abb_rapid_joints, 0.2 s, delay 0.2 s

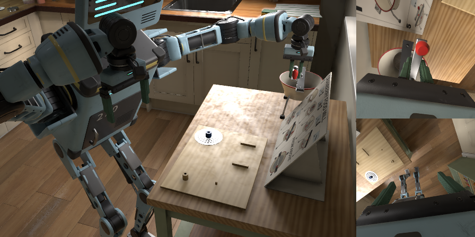R joints 160 39 -89 105 -52 106 -108, 397 -170 389, 0 0 -100, 0 -100 0, 110. L joints 134 70 -93 63 90 -102 -75, 503 621 207, 0 -2 -100, -93 -38 0, 21. Torso joints 368. Base. Camera 1018 -642 853, -57 61 -55, 75 67 -4
T_ROB_R: MoveAbsJ [159.7,39.2,-89.1,105.4,-52.4,105.6,-108.2], vmax, fine, tool0;
T_ROB_R: g_MoveTo 110.0;
T_ROB_L: MoveAbsJ [134.2,70.3,-92.7,62.9,90.4,-101.7,-75.1], vmax, fine, tool0;
T_ROB_L: g_MoveTo 21.5;
Set_torso [368.0];
Set_base [0.0,0.0,0.0];

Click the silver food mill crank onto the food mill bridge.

T_ROB_R: MoveAbsJ [159.7,39.2,-89.1,105.4,-52.3,105.6,-108.2], vmax, fine, tool0;
T_ROB_L: MoveAbsJ [135.8,63.4,-96.1,38.9,88.4,-100.5,-91.9], vmax, fine, tool0;
T_ROB_L: g_MoveTo 0.2;
Set_base [-0.1,0.0,0.0];
